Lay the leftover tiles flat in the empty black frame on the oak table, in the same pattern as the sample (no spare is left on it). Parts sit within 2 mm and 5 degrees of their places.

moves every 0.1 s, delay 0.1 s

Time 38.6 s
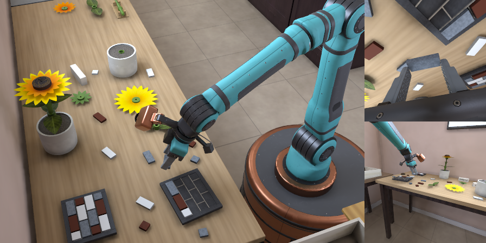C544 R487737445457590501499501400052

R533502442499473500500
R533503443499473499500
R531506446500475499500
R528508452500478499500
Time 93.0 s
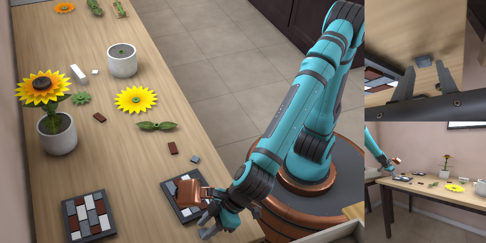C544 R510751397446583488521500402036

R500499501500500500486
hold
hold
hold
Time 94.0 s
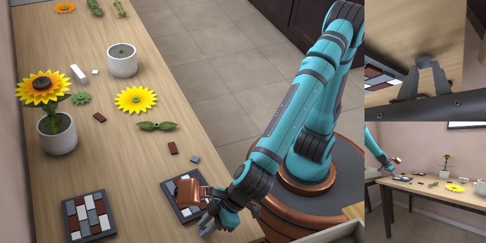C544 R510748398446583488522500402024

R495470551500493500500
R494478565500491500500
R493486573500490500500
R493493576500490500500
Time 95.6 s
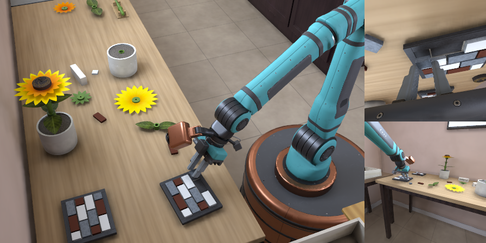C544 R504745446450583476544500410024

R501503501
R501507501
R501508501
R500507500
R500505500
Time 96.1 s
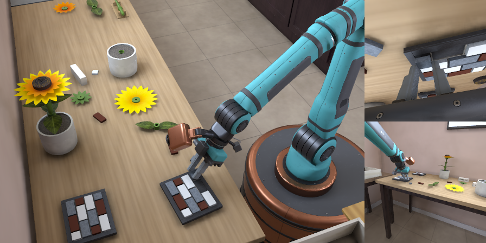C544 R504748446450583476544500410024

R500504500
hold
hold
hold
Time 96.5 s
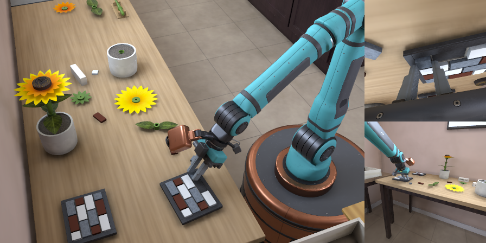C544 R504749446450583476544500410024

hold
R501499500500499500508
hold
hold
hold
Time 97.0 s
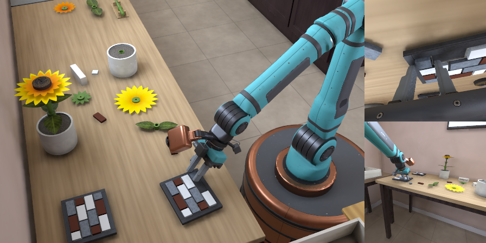C544 R504749446450583475545500411032

R500496501
R500490501
R499482506500501500532
R496475514500503500500
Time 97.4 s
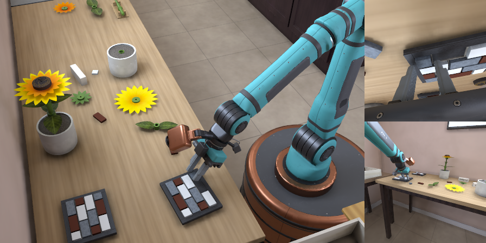C544 R504747446451583475545500411038

R492474528500505500500
R487479543500507500500
R484487555500508500500
R482493561500509499500
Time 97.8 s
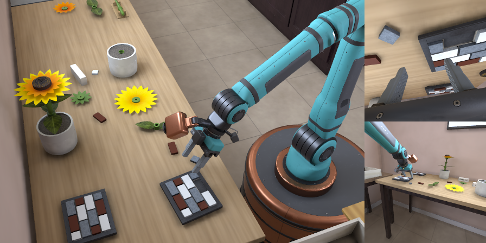C544 R501740456449583478540500408064

R482497561501510499500
R483500558501509500500
R485502550501508500500
R488505541501506500500
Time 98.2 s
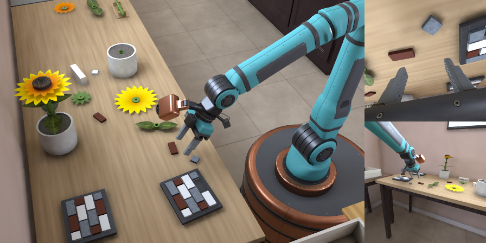C544 R495740473448584483531500405064

R492505529501505500500
R496503517
hold
R500499503
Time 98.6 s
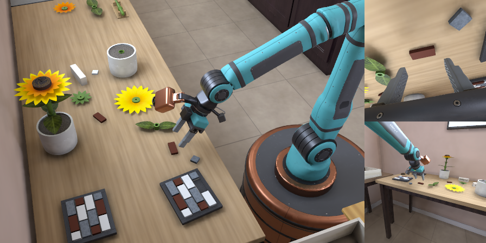C544 R493742480448584485527500404064

hold
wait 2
R496507499
R490516497
R486523496
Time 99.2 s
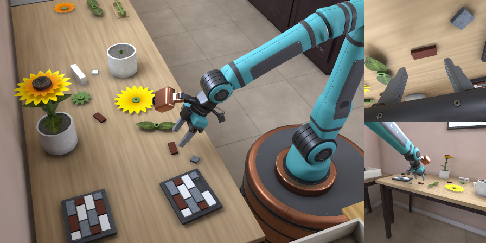C544 R492743480448584486527500404064

R485524496
R488520497
R491514498
hold
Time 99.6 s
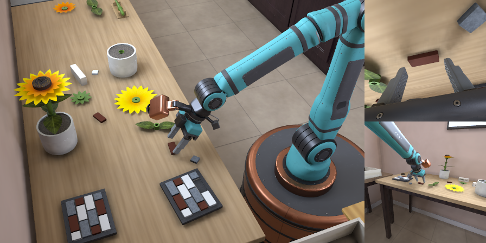C544 R487751479448584486527500404064

hold
R500500500
R501500500500500500487
hold
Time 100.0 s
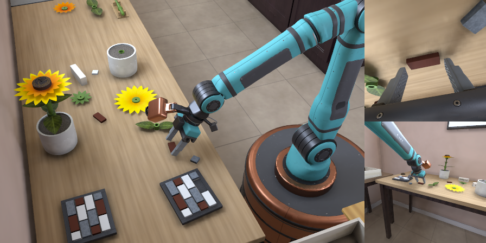C544 R487751479448584486527500404056

hold
R501499500500500500497
R501498500
R501494500
R501487499500500500496
R504478494499499500508
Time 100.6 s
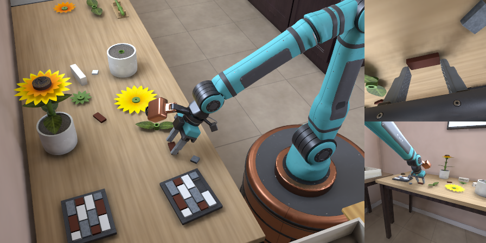C544 R487750479448584486527500404052

R508470486499498500500
R516469471500496500500
R523472456500494500500
R529480444500493500500
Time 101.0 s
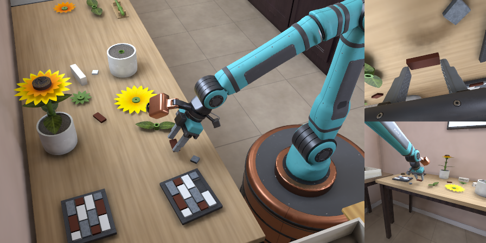C544 R490742472448584484530500404052

R533487437500492500500
R535493435499492500500
R535497434499492500500
R533501438499492500500
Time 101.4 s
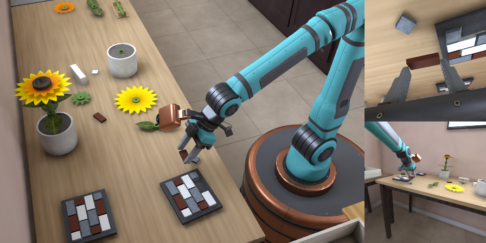C544 R500739454449584480537501407052

R530504444499493500500
R524508456499494500500
R518512468499495500500
R511514481
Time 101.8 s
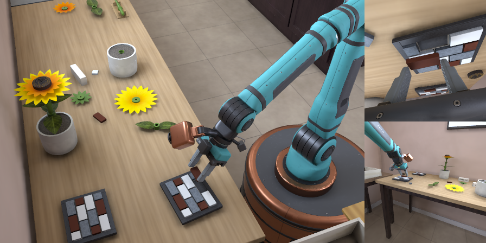C544 R508741439451584477543500410052

R506513491
R502509496
hold
hold
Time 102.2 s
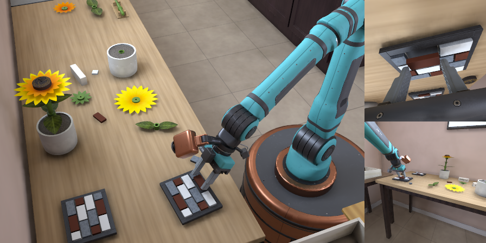C544 R509745436451584476544500410052

hold
R501499501
hold
R501500501501500499500
R500503501504501495500
R500506501507502490500
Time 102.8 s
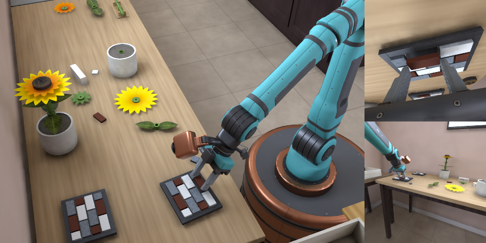C544 R509745436452585476544500410052

R499508500507503490500
R500507500
R500504500
R500502500
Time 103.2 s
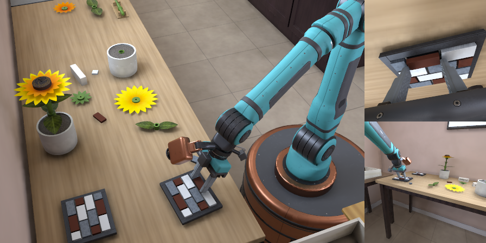C544 R509748436459590483542502409052

hold
hold
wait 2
R500500501500500500510
R500500501500500500508
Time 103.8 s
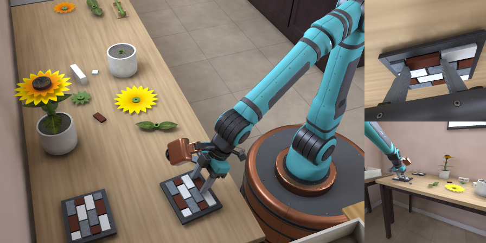C544 R509748436459590483542502409052

R501500500
hold
R501499500
R501494500
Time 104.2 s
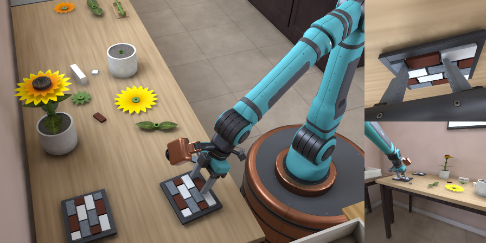C544 R509748436459590483542502409060

R501486501
R501476501500500501500
R504467501499500502535
R515456503498500504500
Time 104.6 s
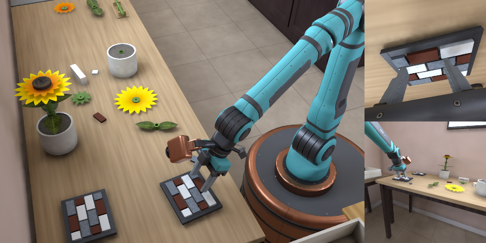C544 R509743436459589483542502409068

R527448504497500505500
R534448506496500505500
R535454506496500505500
R529465505497500504500
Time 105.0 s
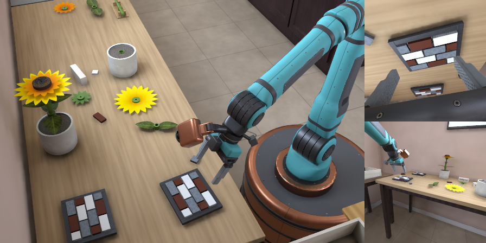C544 R518727438454586479542501409095

R522474504498500503500
R514484503498500502500
hold
hold
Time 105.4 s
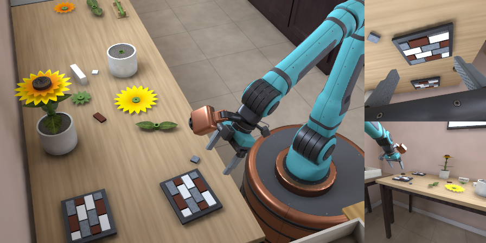C544 R522722438452585478542500409095

hold
R501498500
hold
hold
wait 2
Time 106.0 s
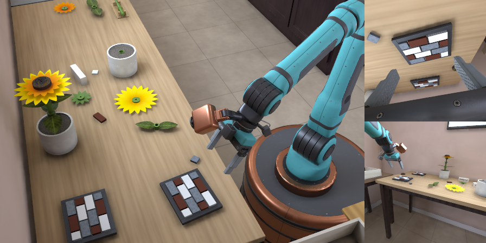C544 R523722438452585478542500409095

hold
hold
hold
hold
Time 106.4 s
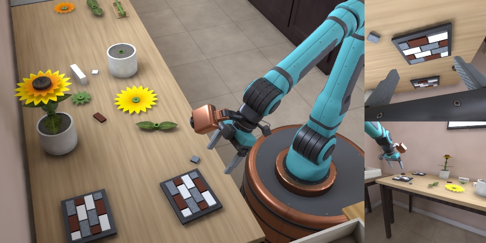C544 R523722438452585478542500409095

hold
hold
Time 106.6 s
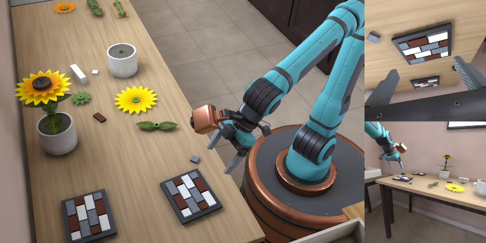C544 R523722438452585478542500409095

hold
hold
hold
hold
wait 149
done
